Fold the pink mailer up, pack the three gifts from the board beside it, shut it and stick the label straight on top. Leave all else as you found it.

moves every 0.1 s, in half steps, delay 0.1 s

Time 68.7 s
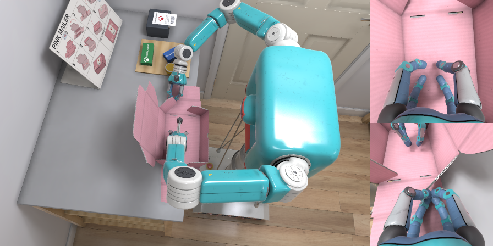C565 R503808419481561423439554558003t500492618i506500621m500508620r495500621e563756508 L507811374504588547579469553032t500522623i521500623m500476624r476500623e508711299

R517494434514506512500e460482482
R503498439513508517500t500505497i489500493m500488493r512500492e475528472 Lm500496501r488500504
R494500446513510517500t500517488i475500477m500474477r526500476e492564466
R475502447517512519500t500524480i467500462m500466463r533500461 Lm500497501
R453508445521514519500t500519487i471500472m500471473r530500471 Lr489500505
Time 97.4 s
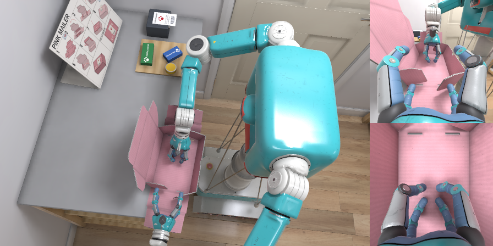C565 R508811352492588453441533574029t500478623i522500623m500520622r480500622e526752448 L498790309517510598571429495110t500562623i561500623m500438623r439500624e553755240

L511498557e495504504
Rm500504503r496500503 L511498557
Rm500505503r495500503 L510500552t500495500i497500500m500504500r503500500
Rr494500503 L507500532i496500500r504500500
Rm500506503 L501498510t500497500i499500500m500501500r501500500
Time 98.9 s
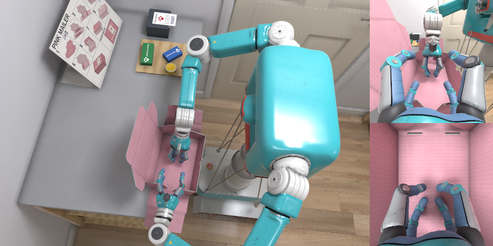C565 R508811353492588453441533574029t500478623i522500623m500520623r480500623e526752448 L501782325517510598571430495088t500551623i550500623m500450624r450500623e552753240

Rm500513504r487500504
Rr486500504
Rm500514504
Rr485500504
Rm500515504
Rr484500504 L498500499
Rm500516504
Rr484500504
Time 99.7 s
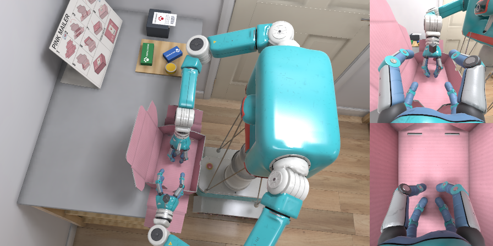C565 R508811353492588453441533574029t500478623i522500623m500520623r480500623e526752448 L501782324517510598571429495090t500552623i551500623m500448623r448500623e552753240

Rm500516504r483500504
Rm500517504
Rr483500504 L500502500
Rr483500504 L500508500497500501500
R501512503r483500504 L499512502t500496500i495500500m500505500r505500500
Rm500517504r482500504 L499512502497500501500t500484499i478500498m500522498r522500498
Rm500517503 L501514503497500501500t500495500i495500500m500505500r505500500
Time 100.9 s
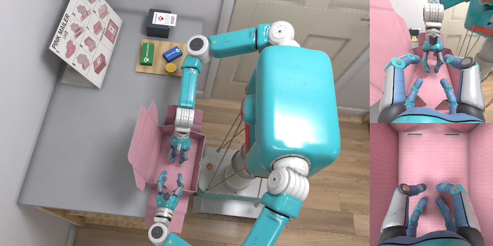C565 R508811352491588453441533573032t500478623i522500623m500523623r478500623e526752448 L501787325517515597572430499055t500536623i533500622m500468622r467500622e551754241

L502508504496500500500t500475490i468500484m500532484r532500484e496492500
L502508504496500500500t500508504i516500507m500484507r485500507
L501506503495500501500t500513509i520500512m500480512r480500512
L501506503495500501500t500512507i519500509r481500509
L503512502496500500500i507500503m500492503r487500504
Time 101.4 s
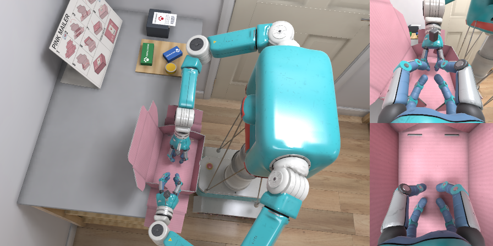C565 R508811352491588453441533573032t500478623i522500623m500523623r478500623e526752448 L501789326517520597572431501034t500526622i523500621m500479621r481500621e550753241

Rr481500504 L505518503496500500500m500493502r488500503
Lm500492502r488500503
Lr487500502
Rm500515505 L507516500m500492501r487500501
Lm500491501r487500501
Lr486500500
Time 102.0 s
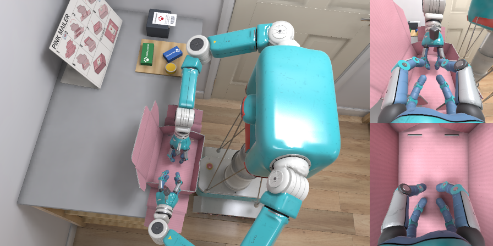C565 R508811352491588453441533573032t500478623i522500623m500523623r478500623e526752448 L501789327517523596573431504037t500527623i527500623m500476623r477500624e549751241

Rm500515504 L506518497t500495500i495500500m500503501r502500500
Lm500504500r504500500
L506520497503498499500t500489500i489500500m500505500r505500500
Rm500514504 L506516497t500495500i495500500m500505500r502500501
L506516497t500495500i494500500m500504501r502500501
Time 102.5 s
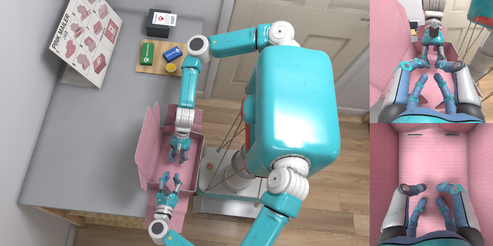C565 R508811352491588453441533574032t500478623i522500623m500523624r477500623e526752448 L501791327517524596573431504026t500521623i521500623m500482623r485500622e549752241

Rr483500504 L505514499501500498500t500495500i494500500m500504501
L505514499t500495500m500504500r501500501
Rm500514503 L504514498t500495500i494500500m500504500
Rr484500503 L505516496t500495500i494500500m500505500r502500502
L505518496t500495500i494500499m500504500r501500502
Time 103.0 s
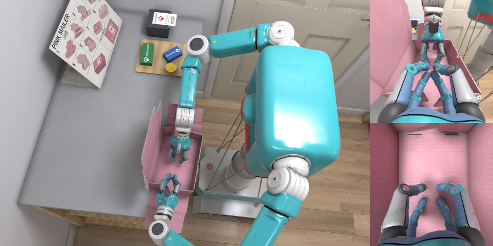C565 R508811352491588453441533574032t500478623i522500623m500523624r477500623e526752448 L501793326517524595573432504010t500513623i513500624m500489623r495500621e550753241

L504518498t500494500i494500500m500505500r501500502
L504520498t500494499i494500499m500506499
L504520498t500494499i495500499m500505499
Rm500513504 Lt500493496i492500495m500509495r506500496
Rr485500504 Lt500492496i491500495r505500496
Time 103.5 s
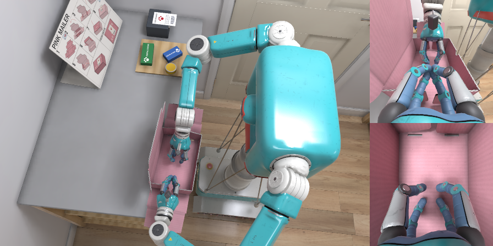C565 R508811352491588453441533573032t500478623i522500623m500523623r477500623e526752448 L501795326517524596573432504004t500509625i508500625m500492625r497500624e550754242

Rm500513503 Li491500496m500508495
hold
R501500505t500499500i501500501 Lt500493496m500507495r504500497
R501472505 Li492500496r503500497
R501436514t500499500i502500500m500512502r485500502 Lt500494497
R504402525t500499500m500497499r501500499 Lt500494497m500506496
R507390541497502501500t500496500i505500500m500494497r507500497 Lr503500497
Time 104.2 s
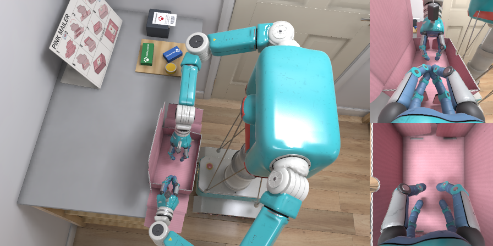C565 R508804354492588454441533574045t500477623i523500623m500535626r464500627e525748450 L501795326517524595573432504003t500509625i508500624m500493625r498500623e550754242

R510392554495500501500i504500500m500493497r509500497 Lm500505496
R514408572493500500500t500493500i507500500m500500498r502500498 Lr502500497
R517430591488500500500t500495500i505500500 Lt500495497m500504496
R518450605483500502500t500493500i507500500m500506500r494500500 Li493500496
R519464612479500504500t500494500i507500500m500506500r494500500
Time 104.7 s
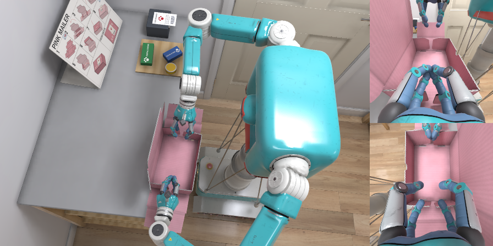C565 R511779371490585448441537572047t500470623i530500623m500530623r470500623e526736471 L501795325517524595573432504003t500509625i507500624m500492624r498500622e550754242

R518484614476498505500t500493500i507500500m500507500r493500500e588506631 Lt500495497m500503497r501500497
R519506615475498504500t500492500i508500500m500509500r492500500e610512630
R519528612472500505500 Lm500502497
R517550602472500505500t500491500i510500500m500510500r490500500 Lt500496497
R512564576469498505500t500494500i507500500m500506500r493500500
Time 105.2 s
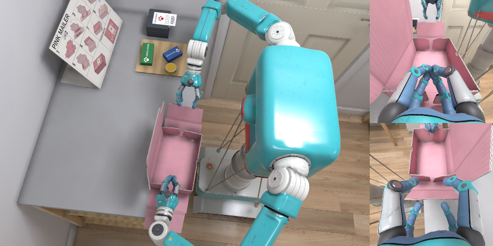C565 R516777402487570430439550561068t500459623i540500623m500540623r460500624e553739506 L501794326517524595573432504003t500509624i507500624m500492624r498500621e550754242

R501570538468498507500t500489500i512500500m500512500r488500500
R495568504471500506500t500494500i506500500m500506500r494500500
R494560483474500506500t500493500i508500500m500508500r492500500
R491540463481500505500t500495500m500505500 Lt500496498
R485516441487500502500
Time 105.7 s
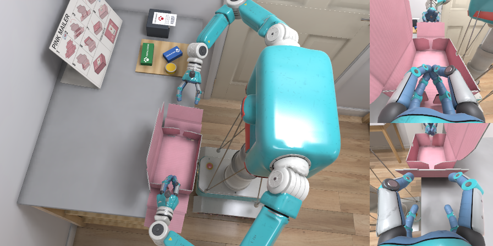C565 R517793411484547413436563545091t500448623i552500623m500552623r448500624e571756512 L501794326517525595573432504003t500509623i507500624m500492623r498500621e550754242

R485496427495500501500
R484486424 Li494500497
R485482427505500499500
R484482428511500497500 Lt500497498
R485484429521500496500
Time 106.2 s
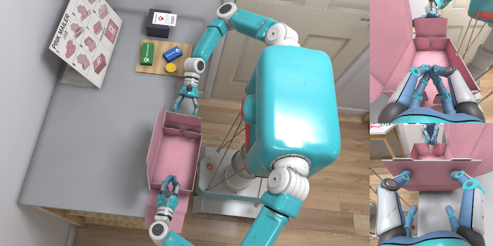C565 R514793392484543411436564542098t500444623i555500623m500555623r445500624e559761502 L501794326517525595573432504003t500509623i508500624m500492623r498500621e550754242

R488488433534500492500
R488502440550502489500i501500500 Li494500496
R488522449563502487500
R491526463554502490500
R496514484528500495500 Li494500497
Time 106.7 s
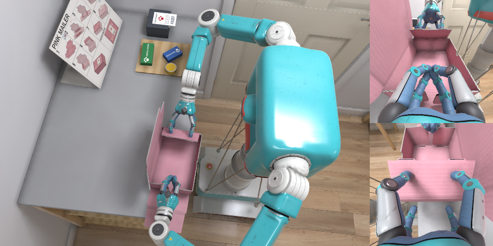C565 R511794376488573433440548564098t500444623i555500623m500555623r445500624e536753482 L501794326517525595573432504004t500510623i508500624m500492623r498500621e550754242

L501516498501498498500
R499502502501500498500t500501500
hold
Ri499500500 Lt500497498
hold
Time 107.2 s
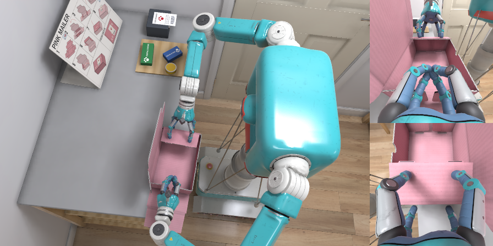C565 R510796374489581443441541569099t500443623i557500623m500555623r445500624e532751476 L501795326517525595573432505004t500510623i508500624m500492623r498500621e550754241

hold
R498502496503500499500t500498500i502500500m500503500r497500500 Lr500500499
R498504496505500499500t500503500i497500500m500499500r501500500
R496506495505498499500t500512500i483500500m500483500r516500500
R496506495505498499500t500526498i464500496m500463495r536500495
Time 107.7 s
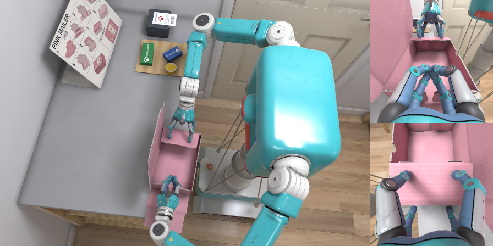C565 R510797374489582444441540570100t500443623i557500623m500557623r444500624e532750475 L501795326517525595573432505004t500510623i508500624m500492623r498500621e550754241

R499512495511500497500t500537491i449500484m500450483r550500483
R499516490514500496500t500527492i460500486m500460485r540500485
R500526488524500495500t500491502i511500502m500511502r485500503 Lt500498499m500503498
R501538494534500492500t500486506i517500506m500521507r474500509
R502542497532500493500t500481505i524500506m500529508r469500508 L500500500
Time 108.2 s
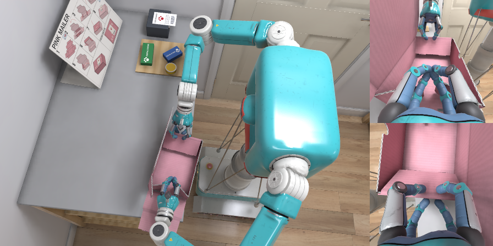C565 R509800373491588454441533574030t500475619i523500618m500519616r484500616e529748469 L501797325517525595573431505005t500510623i507500623m500491623r496500620e550755242

R501526503521500496500t500494502i511500503m500509502r493500502
R502516508515500497500t500506499i492500499m500490498r512500498
R505514507515500497500t500520495i472500492m500472492r528500492
R501512505515500497500t500529490i460500483m500462484r537500484
R501508503517500498500t500533483i459500474m500457473r540500474 Li494500497
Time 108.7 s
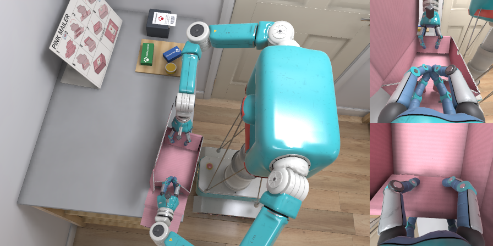C565 R510808374496596473443519580054t500465623i532500622m500532622r471500622e526747459 L501797325517524596572431505006t500510623i507500623m500491623r496500621e550755242

R502508504523500497500t500523488i468500479m500467478r530500479 Lt500497498
R503514506528500495500t500521489i468500480
R504514509519500495500m500468479 L500498500
R505514512m500468478r530500479 Lt500497499
R505514512499500497500t500518491i470500481r528500480
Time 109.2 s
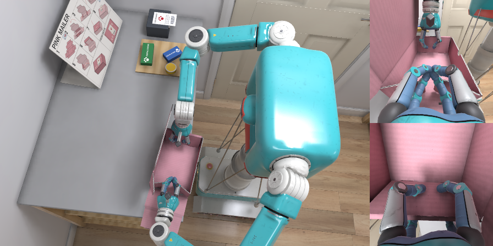C565 R510809375497600491443506582030t500478618i522500619m500521620r481500619e523743451 L501797325517524596572431504006t500510622i507500623m500491623r496500621e550755242

R500506507496500500500t500516493i474500484m500475484r524500485
R500506507495500501500t500517492i473500483
R502506508493502500500i472500482m500475483r524500484
R502510508493502500500t500518489i471500479m500475481r524500482
R500512507493500500500 Li494500497
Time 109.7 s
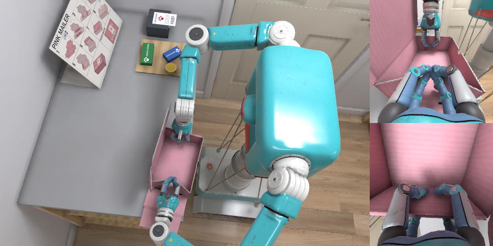C565 R510809377497599487443509581013t500484618i515500618m500511617r491500617e524744454 L501797325517524596572431504005t500510623i507500623m500491623r496500621e550755242

R500512507493500500500 Lt500500501i497500500m500499501r497500502
R502512508495500501500 Lt500499500m500500501
R502512508496502500500 Lt500497500i496500500m500502500r499500502
R500512507 Lt500496499m500504499
R500510507505500499500 Lt500495499m500505499r502500501
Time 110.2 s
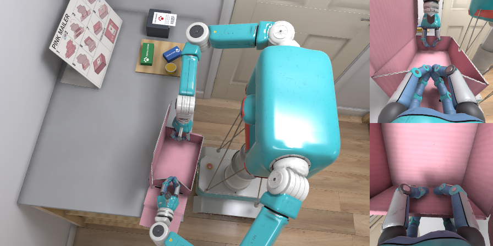C565 R510809377496598481442513581014t500484619i515500619m500511617r490500617e525745458 L501797325517524596572431504007t500510624i506500624m500490624r494500622e550755242

R500510507511500497500 Lt500496499i496500498m500503499r499500500
R501508505518502497500 Lt500489493i482500489m500516490r513500491
R501508505523502497500t500518487i471500477m500475479r525500479 Lt500483488i474500481m500524482r522500484
R501508505515500497500 Lm500523484r521500485
R501508505 Lt500484490r520500486
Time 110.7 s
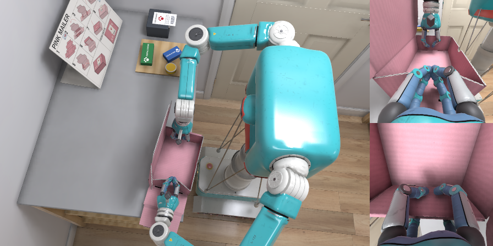C565 R510809377498600493443505582013t500485618i515500618m500511618r490500617e523743452 L501797325517524596572431504002t500507623i504500624m500492623r496500622e550755242

Lt500482488i472500478m500526481r524500482
Lt500478485i469500473m500530476r528500478
L500492500t500474481i464500465m500535469r532500471
R502506501 L499468497494502503500t500472477i462500460m500537464r534500466
R501504498 L499442495488502505500t500470474i460500455m500539459r536500461
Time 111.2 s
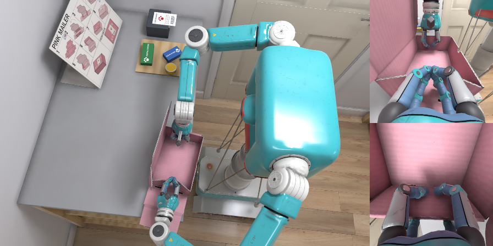C565 R510809378498600495442503582013t500485618i515500618m500511617r490500617e523742451 L501796325517524596572431504000t500507623i504500624m500493623r496500621e550755242

R501502498 L499440495485500505500t500473476i462500459m500536463r534500465
R502500501 L503456499485498505500t500479483i468500470m500530474r528500475
R505500512 L511472518485492503500t500485489i475500480m500523483r520500484
R506500526501496498500 L520482534483486502500t500491494i484500489m500514491r512500492
R504500537501494498500 L529490546484484500500t500498498i494500496m500504497r502500498
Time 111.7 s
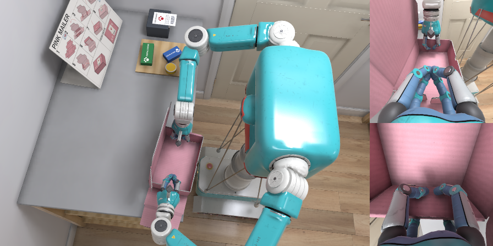C565 R511809378499600496443503582013t500485618i515500618m500511617r490500617e523742451 L502785326514537592575435515000t500507622i504500624m500493623r496500621e551743237

R504500541500494500500 L532492553486482501500t500498499i495500497m500503498r501500500e495464497
R506500542500494500500 L533494556488484500500t500498498r502500499
R506500542500494500500 L530494556491484499500t500497498
R506500542500494500500 L530496556491484499500t500499500i499500500m500501500r499500501
R505500540501494498500 L529496554491486499500m500502500r500500501
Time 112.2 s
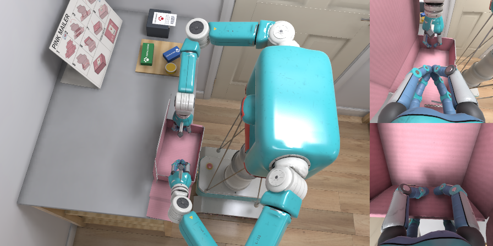C565 R511809389499600497438502578013t500485618i515500618m500511618r490500617e524741461 L509783340500548588571438534005t500509623i505500624m500491623r495500622e549734237

R504500533 L523496541494488499500t500498500m500503500
R503500523500498500500 L516496528496492500500t500496499m500504499
R503500515500498500500e503498511 L512498523498494499500i498500499m500505499r501500500e465458524
R503500515500498500500e504496514 L517498523498496499500t500496499e476484518
R503500518500498500500e504494516 L517498523497496498500t500497497i493500496m500506496r503500497e495530504
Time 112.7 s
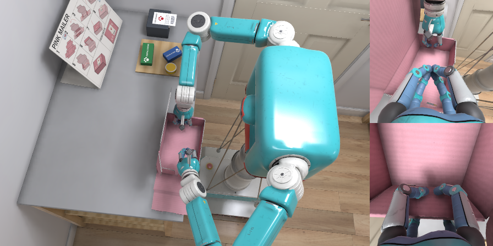C565 R512809396500600498435501576013t500485618i515500618m500511617r490500617e526740467 L514783351492552585567440543005t500509624i507500625m500491625r494500623e539724243

R503500523500498500500 L517498531496494500500t500496497i492500496m500507496r504500497e501568503
R503500527500496500500 L517498539496490500500e497584510
R504500530500496500500 L519498548496488500500r504500498
R504500533501496498500 L522496554496488500500
R505500528501496498500 L521496556496488500500
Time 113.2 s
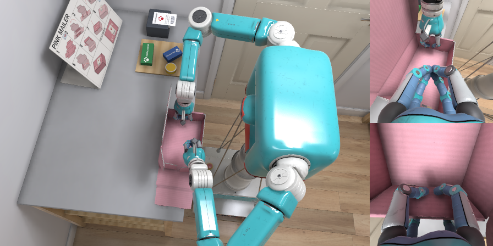C565 R512809402500600498433501574013t500485618i515500618m500511618r490500617e527738472 L519783360487555582564441550004t500509623i505500624m500491624r494500622e537740246

R504500521 L516498553496492500500
R503500511500498500500 L512500544497496501500
R502500501 L507502532
R502500497 L505504519
hold
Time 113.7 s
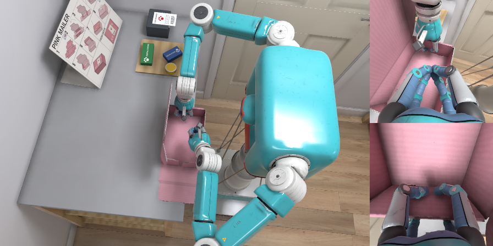C565 R513809406500600499431501573013t500485618i515500618m500511618r490500617e529738476 L522783373482558580560442555004t500509623i505500624m500491624r494500622e531755258

Lm500506496
hold
L502498501
Lm500506497
R498500499 L500498500
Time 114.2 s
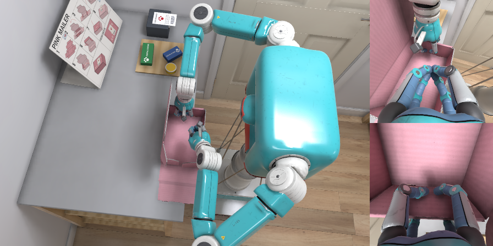C565 R513809406500600500431500573013t500485618i515500618m500511618r490500617e528738475 L523784374482558580560442555004t500509623i505500624m500491623r494500622e530756259

R494500499498498499500 L495498497500498500500i494500496
R488500500500496500500 L493498496500496500500
R488500500500496500500 L493498496500494500500
R488500500500496500500 L493496496
R486500501497496501500 L492496498500496500500
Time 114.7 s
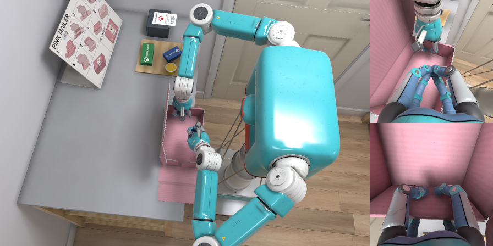C565 R511809406500600500430501571013t500485618i515500618m500511618r490500617e528737475 L521784373480558579558442557004t500509623i506500624m500491624r494500622e531756259

R486500501498496499500 L490498497500496500500
R487500502500496500500 L492498498500496500500
R490500501 L495498497
L498498499
R498500499
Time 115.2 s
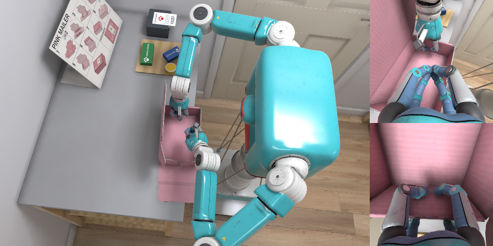C565 R507809407500600499427501569013t500485618i515500618m500511618r490500617e528737474 L519784373477558579557442559004t500509623i506500624m500491624r494500622e531756259

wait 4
L502496501
hold
hold
hold
R498498499498500492500 L510504538498496499500e480528546
R498496499498500483500 L518510577494492499500e464554595
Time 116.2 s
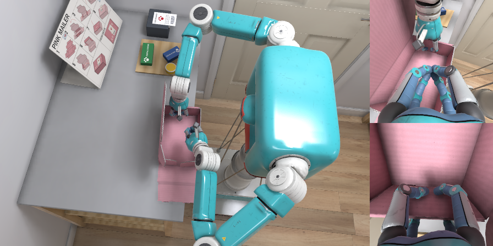C565 R507809406500600499427500569013t500485618i515500618m500511618r490500617e528737474 L519784373477558579557442559004t500509623i506500624m500491624r494500622e531756259

R497496501498498480500 L518512593494490499500e465556618
R500498500498498483500 L517512591494492499500
L512512583
R503500499 L507510576
R503500499499500497500 L506512570
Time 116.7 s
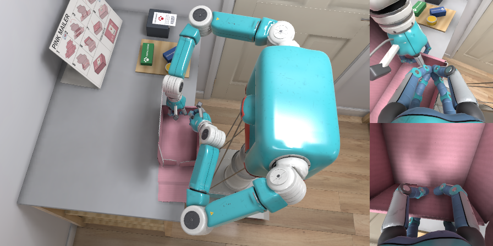C565 R507808406513599499428510568013t500484618i515500618m500511617r491500618e527738472 L523787396474562574552444565004t500509623i506500624m500491624r494500622e523769287

L505512563
L503514539
L502518513
L501518498
L500520496m500505497
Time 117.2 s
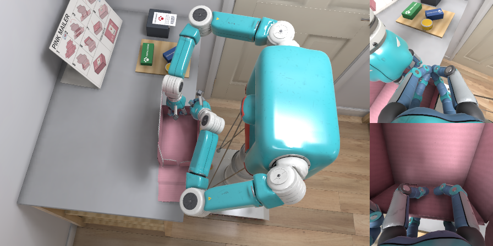C565 R507808406513599499428510568013t500484618i515500618m500511617r490500618e527738472 L523792409474561574552444565004t500509623i506500624m500492623r494500622e523773300

L499522497
Rt500518488i471500478m500475479 L499524497
Rt500511493i479500487m500483488r516500487 L499524497m500503498
Rt500497501i499500499m500503500r496500500 L499524497497498498500i494500497
Rt500486504i514500504m500518505r481500505
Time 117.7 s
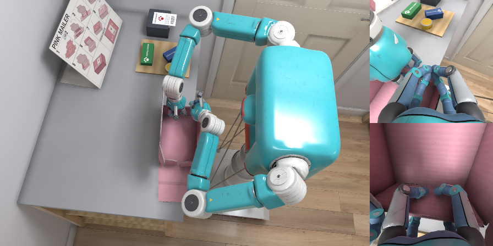C565 R507809406513599499428510568014t500484618i515500618m500511617r490500618e527738472 L524793409473560575553444564002t500509623i506500624m500493622r495500622e524774299

R503494499499500497500t500484505i517500505m500521506r477500506 Lm500502499r503500499
R499496502i517500504m500519505r480500504 Lr502500499
Rt500496501i508500502m500508502r491500502 L498522499
Ri502500500r498500500 Lm500502498
Rm500499500 Lm500501498
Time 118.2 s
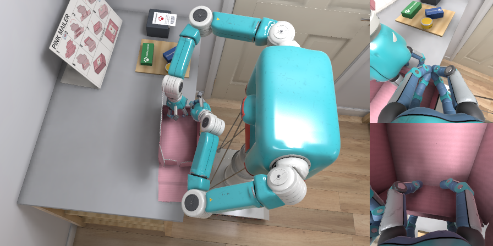C565 R507808406514599499428511568050t500468624i532500623m500532623r468500623e527738472 L524794409473561575552444564002t500509623i506500624m500493622r495500622e524774299

Rm500499500 Li495500497r501500499
hold
hold
Lm500500499r500500499
hold
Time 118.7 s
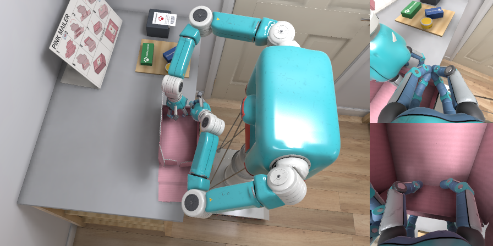C565 R507808406514599499428511568049t500469623i531500623m500531623r468500623e527738472 L524794409473561575552444564002t500509623i506500624m500493621r495500621e524774299

hold
R499500502 Lr499500500
hold
hold
Lr498500500
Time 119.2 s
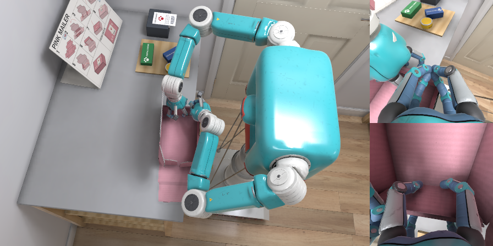C565 R507808406514599499428511568049t500469623i531500623m500531623r469500623e527738472 L523794409473561575552444564002t500509623i506500624m500493620r495500620e524774299

R500494500t500503500i497500500m500497500r503500500 Lt500497498
R500470500t500508498i489500497m500488497r511500497 Li495500497
R497442501499500502500t500503500i497500500m500497500r503500500
R484424500498500511500t500504501i497500501m500496501r503500501
R476424502501502519500t500503501i498500501m500498501r502500501
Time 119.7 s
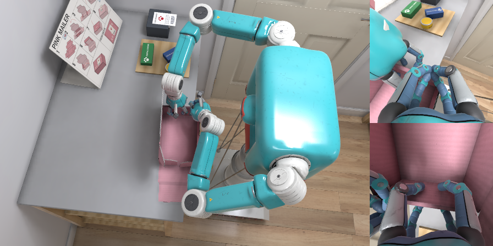C565 R507802406513599498428511568037t500474622i525500622m500524622r475500622e527735473 L523794409473561575552444564002t500509623i507500623m500493620r495500620e524774299

R482446508517506519500t500504500i496500500r504500500
R492478514531510513500t500507497i490500497m500489496r510500497
R499502509525506505500t500516493i478500490m500477489r522500490
R500516504511502502500t500503499i497500499m500496499r504500499 L498520496
R501522503t500494503i507500504m500509504r493500504 L498518499
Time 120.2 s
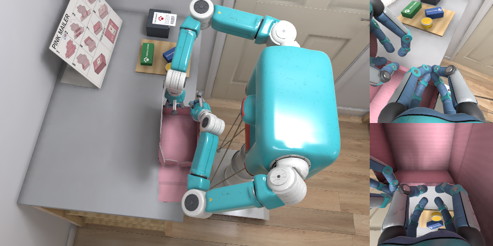C565 R503792409501599513431491571016t500484620i515500620m500514620r485500620e525725470 L523794409473561575552444564002t500509623i507500623m500493620r495500620e524774299

R500522500i512500505r488500505 L499516497
R500518500m500508503 L498514496
R499516502498500499500t500494503 L499506495
R498488503494500499500t500492503i507500503 L496490475
R499460502488502500500t500491504i508500504 L495472449500498500500m500501500e493480452
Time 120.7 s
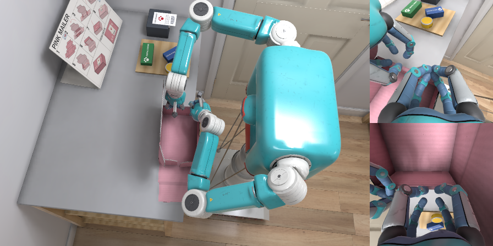C565 R503795409500599513431491571025t500483620i517500621m500522623r478500623e525727469 L523794408473561574552444565003t500509623i506500623m500492621r495500620e524774299

R502456497487500502500t500495502i504500502 L493454424504498498500
R507472495487500502500t500498500i502500500m500503500r498500500 L491450412506498494500i496500498r501500500
R508488493488500500500t500500499 L485460401510498490500m500503499
R508496491491500499500t500498499i502500499m500504500r496500500 L481472397515498486500
R509498480488500500500i503500500m500503500 L484484392517498482500e555450363
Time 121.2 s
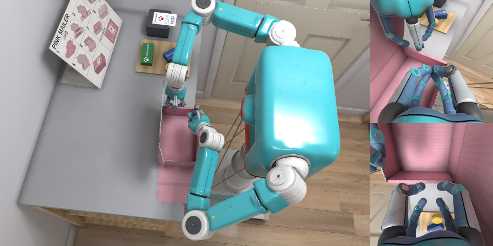C565 R504788408500600502431499572035t500475624i524500624m500524623r477500623e527725475 L520784388475559576548439563005t500509623i506500623m500491622r493500621e525766277

R512496468486500501500t500497500i504500500m500504500r496500500 L487494391519494483500e570442370
R513498457484500500500t500494500i507500500m500507500r493500500 L487498391518488480500e579432382
R511502449481500501500t500496500i504500500m500504500r496500500 L487500391516486477500m500503499
R509506445476500502500t500490500i511500500m500511500r489500500 L479502391509478473500
R509512445471500502500t500497500i504500500m500504500r496500500 L474502397504472470500
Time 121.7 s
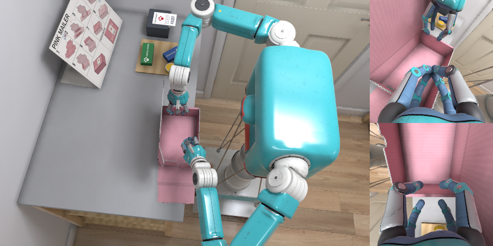C565 R506788398500599488431509572048t500469623i530500623m500530623r470500623e527728474 L516782358478551583531422555004t500509623i506500623m500491622r493500621e544749243

R505526443471500502500t500490500i510500500m500510500r490500500 L469504418502470469500
R502538436471500502500t500497500i503500500m500504500r496500500 L464504438502472473500
R499548437477500500500t500490500i511500500m500511500r489500500 L464506463500478479500m500504499
R499554446481500501500t500492500i509500500m500509500r491500500 L467504481501486487500e491486504
R500558461t500493500 L473502494e488496505
